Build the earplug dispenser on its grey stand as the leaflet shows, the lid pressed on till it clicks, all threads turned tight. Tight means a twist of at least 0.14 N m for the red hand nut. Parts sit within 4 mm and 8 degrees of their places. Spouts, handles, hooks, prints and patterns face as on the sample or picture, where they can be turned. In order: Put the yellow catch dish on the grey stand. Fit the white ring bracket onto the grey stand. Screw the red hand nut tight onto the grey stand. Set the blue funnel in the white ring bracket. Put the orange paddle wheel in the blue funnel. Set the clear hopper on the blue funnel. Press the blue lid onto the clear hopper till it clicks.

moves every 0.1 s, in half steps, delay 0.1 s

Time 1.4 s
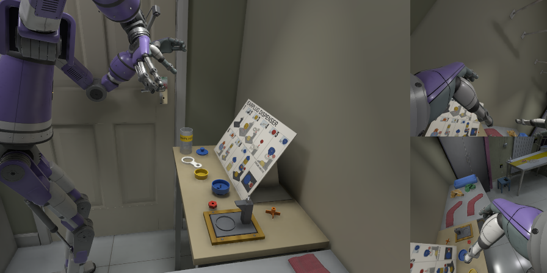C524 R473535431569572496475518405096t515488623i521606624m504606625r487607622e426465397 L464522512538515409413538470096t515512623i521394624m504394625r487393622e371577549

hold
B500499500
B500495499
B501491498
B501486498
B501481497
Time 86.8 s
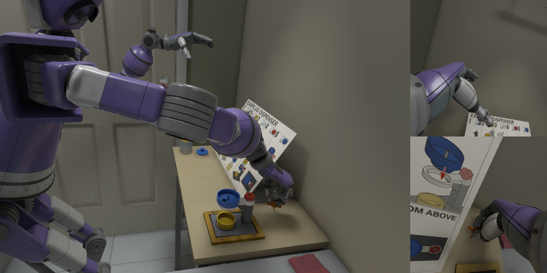C524 R560617404500600500599500485006t516537625i524559625m506557625r490541561e493537355 L495520512570541442429552452096t515512623i521394624m504394625r487393622e398573530

R445410476500476502500t500506498r500501498
R427422469500476502500t500507497i499496499m500497498
R416438464500476502500
R407452460500474502500t499506498r500500499
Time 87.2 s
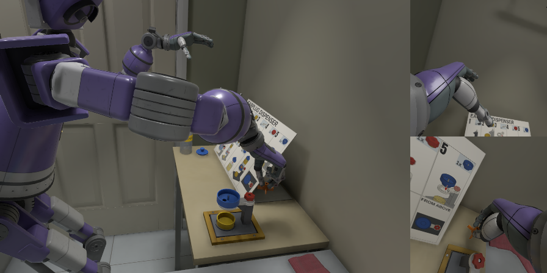C524 R547599398500600500600500503005t516538624i524559625m506557625r490542558e485529338 L495520512570541442429552452096t515512623i521394624m504394625r487393622e398573530

R400464459500476502500m500497499
R405480462498480502500
R416494464498484502500
R441514475
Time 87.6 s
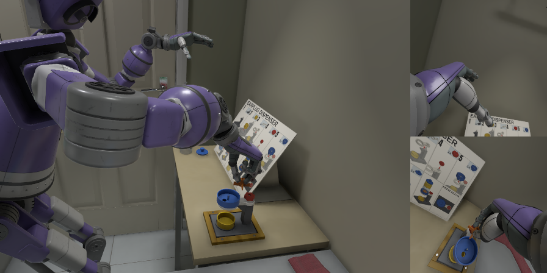C524 R528592390500600500598500519005t515538624i524559625m506557625r490542558e470530321 L495520512570541442429552452096t515512623i521394624m504394625r487393622e398573530

R466528485
R487524495
R496514499
hold
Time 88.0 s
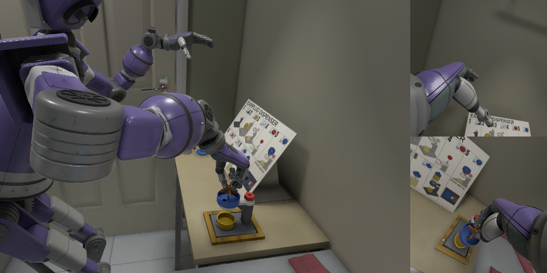C524 R521597387499600500598501521005t515538624i524558625m506557625r490542558e463532316 L495520512570541442429552452096t515512623i521394624m504394625r487393622e398573530

hold
R500500500
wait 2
R500502500500496500500
R500502498502492500500
R500502498502486498500
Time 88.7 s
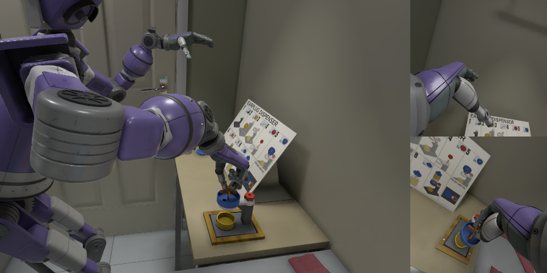C524 R521597387499600500598501522005t515538624i524558625m506557625r490542558e463532316 L495520512570541442429552452096t515512623i521394624m504394625r487393622e398573530

R500504498502482498500
R500504498503482497500
R500504500503484497500
R502504498
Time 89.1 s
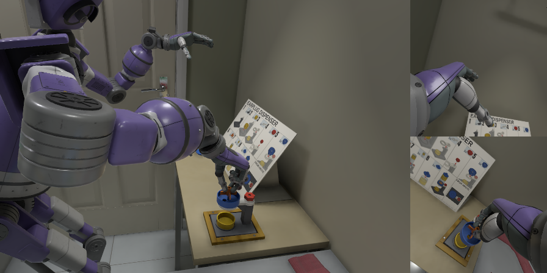C524 R521598387501600501594499533005t515538624i524558625m506557625r490542558e460532314 L495520512570541442429552452096t515512623i521394624m504394625r487393622e398573530

R502508498500496500500
R500510500
R498512500
R500510500
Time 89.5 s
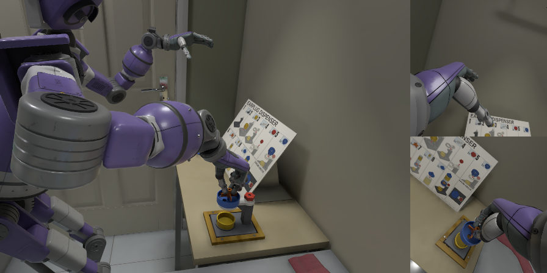C524 R521599387501600502593498537005t515538624i524558625m506557625r490542558e460533314 L495520512570541442429552452096t515512623i521394624m504394625r487393622e398573530

R500510500
R500512500
R500512500
R500508500
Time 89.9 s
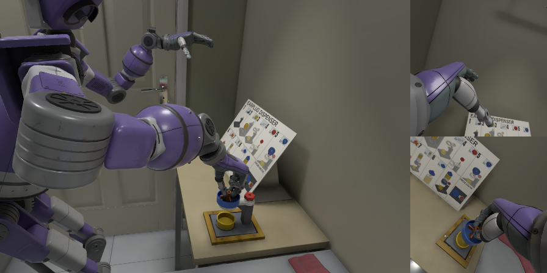C524 R521601387501600502593498537005t515538624i524558625m506557625r490542558e460533314 L495520512570541442429552452096t515512623i521394624m504394625r487393622e398573530

hold
hold
Rt500503499i500498499m500499499
Rt500499500i500499500m500499500
Ri500501500m500501500
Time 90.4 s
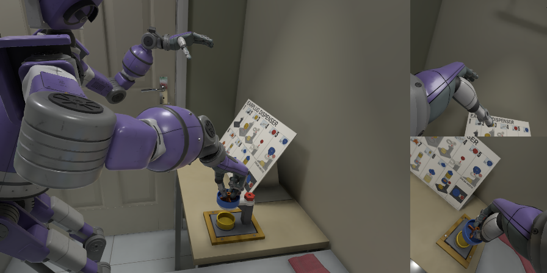C524 R521602387501600502593498537005t515538624i524558625m506557625r490542558e461533314 L495520512570541442429552452096t515512623i521394624m504394625r487393622e398573530

Rt500499500i500502500m500502500
Rt500498500i500503500m500503500
Rt500497500i500503500m500503500
Rt500493500i500505500m500505500r500499503
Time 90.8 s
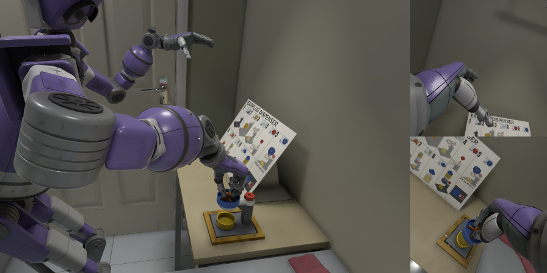C524 R521602387501600502593498537009t515536624i524561625m506559625r490542558e461533314 L495520512570541442429552452096t515512623i521394624m504394625r487393622e398573530

R500500500t500492500i500503500r500499505
Rt499492500i500501500r500499506
R500498500t499494500r500499505
R500486500t500497500
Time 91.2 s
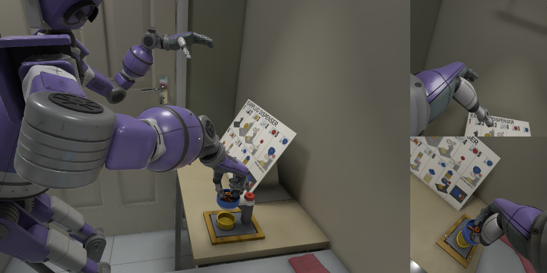C524 R521602387501600502593498537022t515528624i524564625m506564625r490541563e460533314 L495520512570541442429552452096t515512623i521394624m504394625r487393622e398573530

R499470504502502502500t500498500i500504500m500504500r500500502
R490468529505510503500t500493500i500510500m500510500
R481472560509516504500t500488500i500515500m500515500
R476482583511520504500t500484500i500517500m500517500e560484538
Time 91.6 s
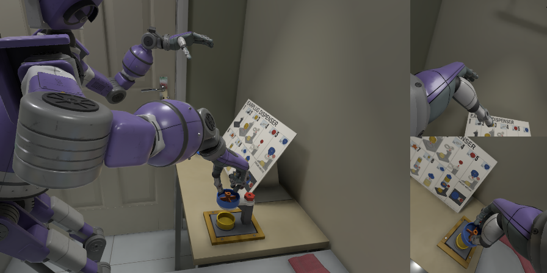C524 R520598389500600504594498534029t515524624i524568625m506568625r490540566e461532315 L495520512570541442429552452096t515512623i521394624m504394625r487393622e398573530

R472490595513522503500t500485500i500514500m500515500
R469494599513522503500i500509500
R465500600513522503500
R466500604513524503500
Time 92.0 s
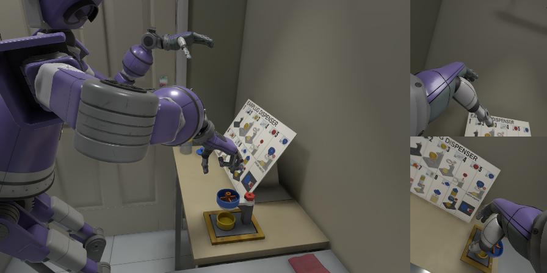C524 R513595411499599514598499518067t515506624i524587625m506588625r490540566e479529330 L495520512570542442429552452096t515512623i521394624m504394625r487393622e398573530

R466500604515524503500e574492600
R468500602515522501500
R467500600515522501500
R467500600515524501500
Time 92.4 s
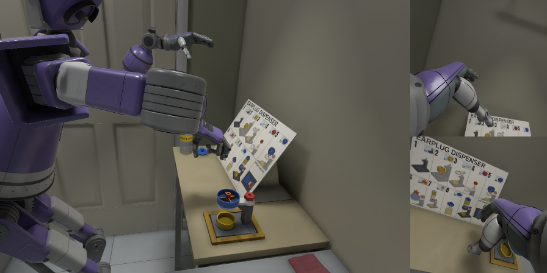C524 R507595430501598522600499503068t515505624i524588625m506588625r490540566e490528346 L495520512570542442429552452096t515512623i521394624m504394625r487393622e398573530

R467500600514524499500
R467498600514522499500
R464498605514522499500e513518628
R466500602514522497500e502518627
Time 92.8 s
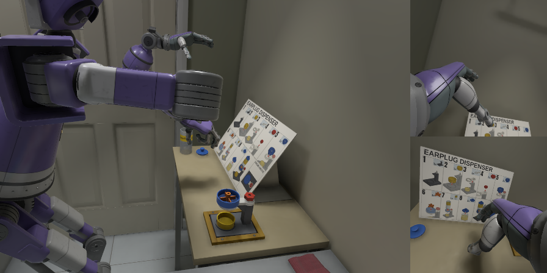C524 R501594452505595531599499486068t515505624i524588625m506588625r490540566e498532371 L495520512570542442429552452096t515512623i521394624m504394625r487393622e398573530

R465500600514522497500
R465502598514522497500
R466500602514522497500e471502624
R466502602513522495500e462498622
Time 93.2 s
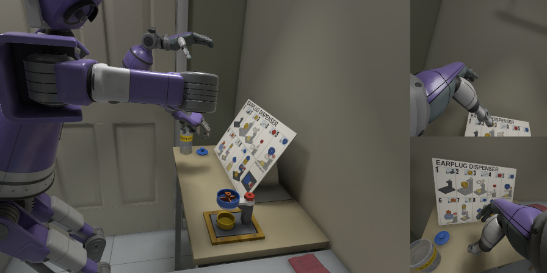C524 R494594473513591539595500470068t515505624i524588625m506588625r490540566e496537397 L495520512570542442429552452096t515512623i521394624m504394625r487393622e397573530

R467502598511522495500
R467508590509518496500
R473510578507512496500e453532572
R480518558505506497500e461542546
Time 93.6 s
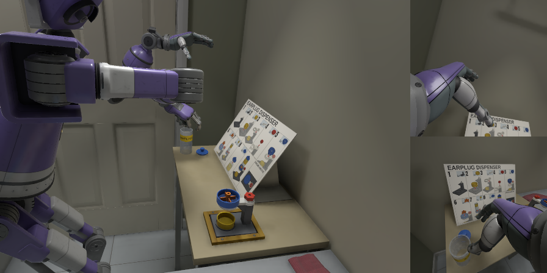C524 R487595494522587543589500455068t515505624i524588625m506588625r490540566e487538421 L495520512570541442429552452096t515512623i521394624m504394625r487393622e398573530

R488520538e473544525
R496516517e487534507
R499510506e496524499
hold
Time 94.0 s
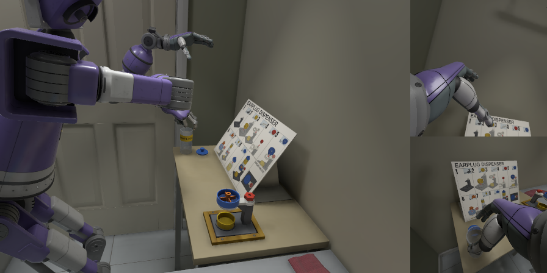C524 R484599503524586544588500452068t515505624i524588625m506588625r490540566e481547428 L495520512570542442429552452096t515512623i521394624m504394625r487393622e397573530

hold
hold
R500502498
hold
hold
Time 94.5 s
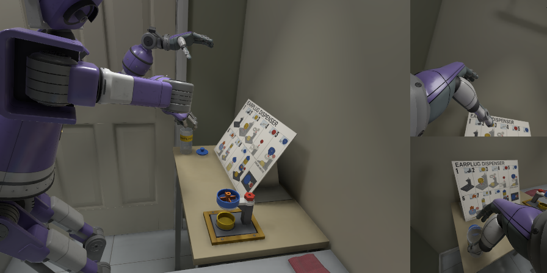C524 R484599503524586545588500453068t515505624i524588625m506588625r490540566e481548428 L495520512570541442429552452096t515512623i521394624m504394625r487393622e398573530

hold
R500508500
R502518500
R502528502
R500530502
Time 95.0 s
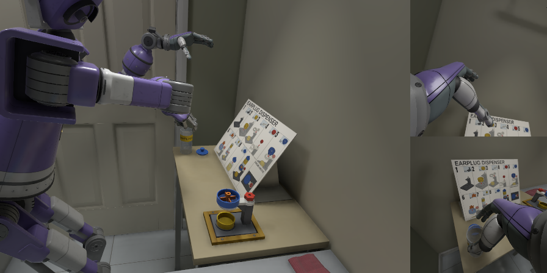C524 R484602503524586545588500453068t515505624i524588625m506588625r490540566e480550427 L495520512570541442429552452096t515512623i521394624m504394625r487393622e398573530

R498528500e493522497
R500526500t500505500i500496500m500497500e493526495
R500518500t500507500i500491500m500492500
R500508500t500507500i500494500m500489500
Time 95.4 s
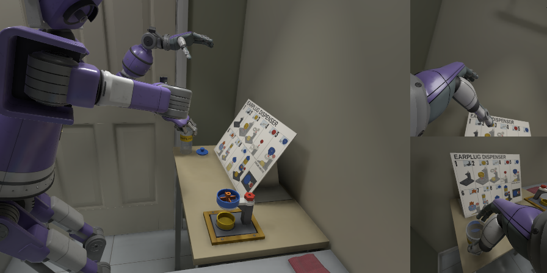C524 R484607503524586545588500453067t515506624i524587625m506588625r490540566e479553427 L495520512570541442429552452096t515512623i521394624m504394625r487393622e397573530

R500502500t500505500i500495500m500495500
Rt500505500i500496500m500496500
Rt500502500i500499500m500499500
Rt500506500i499498500m500497500r500500499
Rt500510500i499496500m500495500r500500497
Rm500496499
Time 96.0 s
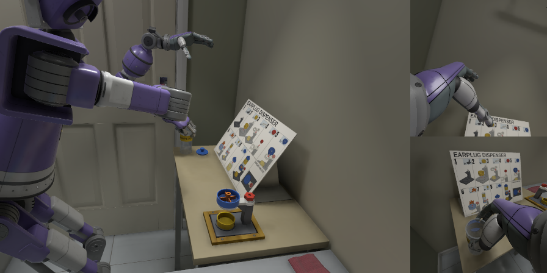C524 R485608503524586545588500453051t515513624i524579625m506579625r490540565e479554427 L495520512570541442429552452096t515512623i521394624m504394625r487393622e397573530

Rt500511499i500494500m500494499r500500497
Rm500493499r500500497
R500498500
R501486496r500500497
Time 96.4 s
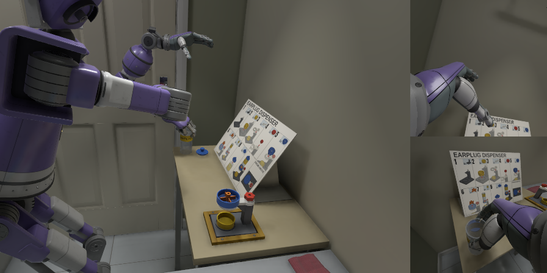C524 R485608503524586545588500453050t515514625i524579626m506579625r490541562e479554427 L495520512570541442429552452096t515512623i521394624m504394625r487393622e397573530

R504472489500498502500
R512458464r500501497e534466470
R521450438500496500500e549436454
R526454418500494498500e555428434
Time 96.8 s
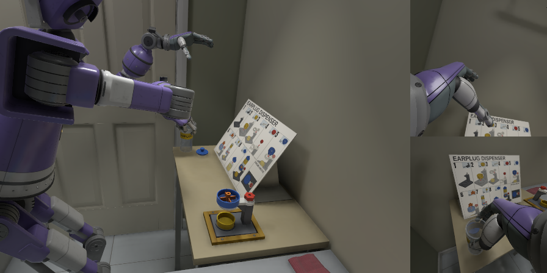C524 R485603500523586545589500454050t515513624i524578626m506578626r490541559e483550424 L495520512570541442429552452096t515512623i521394624m504394625r487393622e398573530

R532460405500494500500r500501498e553442416
R532470398498496500500e546452405
R534472398498496500500e538456399
R534472398500494500500
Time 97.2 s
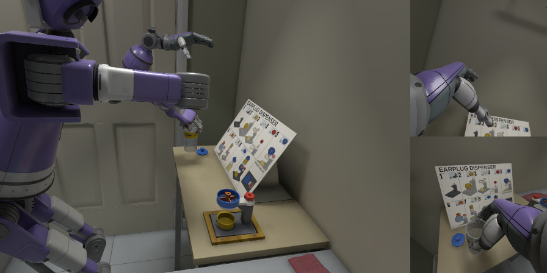C524 R491594481522586546590500457050t515513624i524578626m506578626r490542556e493538408 L495520512570541442429552452096t515512623i521394624m504394625r487393622e397573530

R532478398500494500500
R534474396498496500500
R532476398498496500500
R533476400500494500500
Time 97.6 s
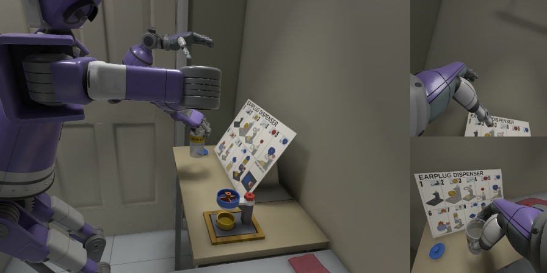C524 R498589460520586547592500461050t515513624i524578626m506578626r490542556e498531383 L495520512570541442429552452096t515512623i521394624m504394625r487393622e397573530

R534476398500494500500
R534474396500496500500
R531476401498496500500
R532474398498494500500
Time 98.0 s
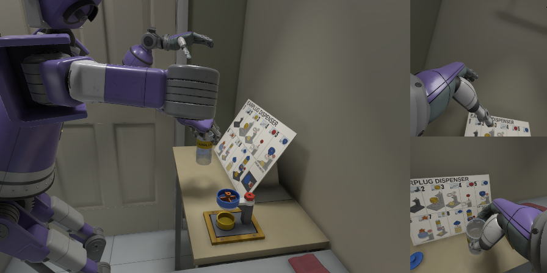C524 R505584438518586548593500465050t515513624i524578626m506578626r490542556e494527355 L495520512570541442429552452096t515512623i521394624m504394625r487393622e397573530

R533476400500494500500
R532476398500496500500
R534476398500496500500
R534476398500496500500
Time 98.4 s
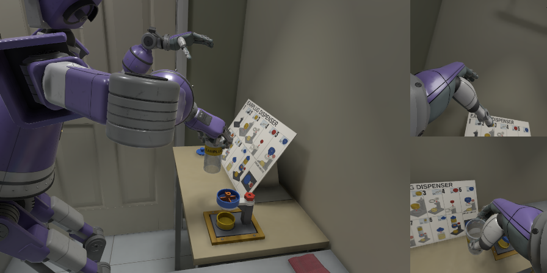C524 R512579417516586548595500468050t515513624i524578626m506578626r490542556e477528327 L495520512570541442429552452096t515512623i521394624m504394625r487393622e397573530

R532480398500496500500
R530484405500496500500e401526445
R528490416500496498500e419528461
R521502438
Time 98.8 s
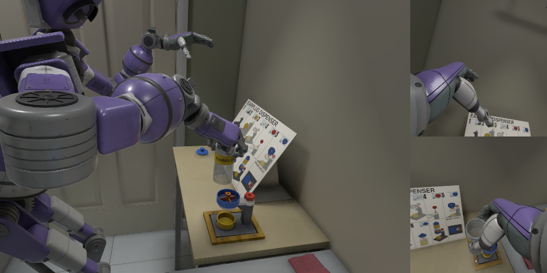C524 R518575396514586549596500472050t515513624i524578626m506578626r490542556e455532311 L495520512570541442429552452096t515512623i521394624m504394625r487393622e397573530

R513512458
R507514478
hold
R500502500
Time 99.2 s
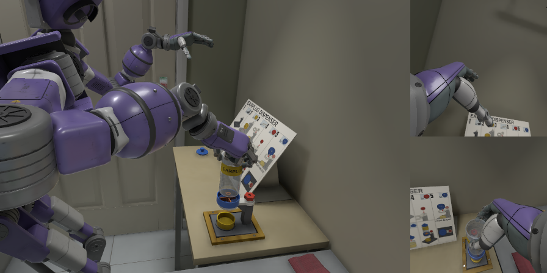C524 R522576387514586549596500473050t515513624i524578626m506578626r490542556e446535308 L495520512570541442429552452096t515512623i521394624m504394625r487393622e397573530

R498502502
hold
hold
R500500500
